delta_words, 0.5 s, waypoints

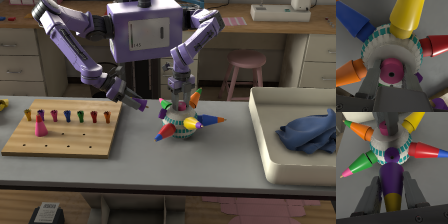R -118 805 1349, 81 58 -4, -5 1 -100, 39. L 53 808 1336, 0 100 0, -86 0 -52, 40. Base. Camera 940, 0 53 85, 100 0 0

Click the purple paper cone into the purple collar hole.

R right 49 down 23 near 8 ccw 1 close 3 L down 4 tipaway 0 close 8 B500500500
